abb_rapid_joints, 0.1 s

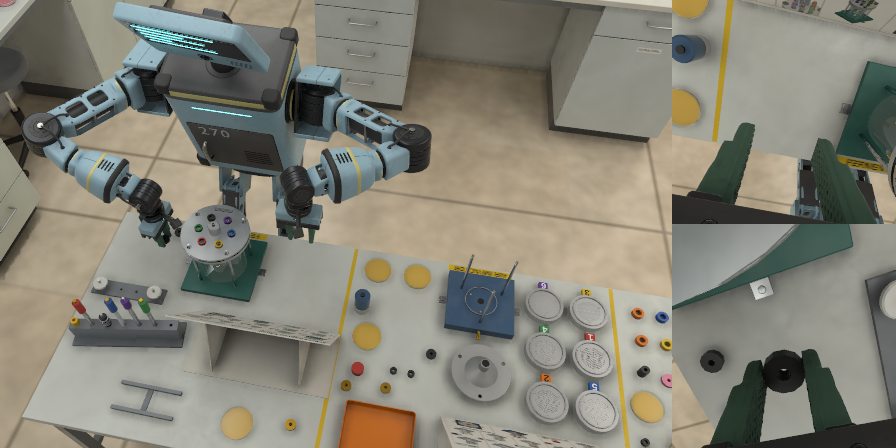R joints 109 39 -116 123 80 -68 -1, 361 -160 130, 0 0 -100, 100 -7 0, 28. L joints 127 61 -102 121 -78 91 -121, 389 283 314, 0 0 -100, 0 -100 0, 45. Torso joints 487. Base. Camera 1203 547 1539, -58 -12 -81, -21 98 0
T_ROB_R: MoveAbsJ [109.2,39.0,-116.1,122.5,79.9,-68.4,-1.1], vmax, fine, tool0;
T_ROB_R: g_MoveTo 28.1;
T_ROB_L: MoveAbsJ [126.7,61.5,-102.2,121.2,-77.7,90.6,-121.0], vmax, fine, tool0;
T_ROB_L: g_MoveTo 44.8;
Set_torso [486.6];
Set_base [0.0,0.0,0.0];

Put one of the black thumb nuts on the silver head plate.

T_ROB_R: MoveAbsJ [114.6,38.1,-113.4,126.0,85.9,-71.4,-7.8], vmax, fine, tool0;
T_ROB_R: g_MoveTo 0.0;
T_ROB_L: MoveAbsJ [126.9,61.5,-102.1,121.2,-77.6,90.7,-121.0], vmax, fine, tool0;
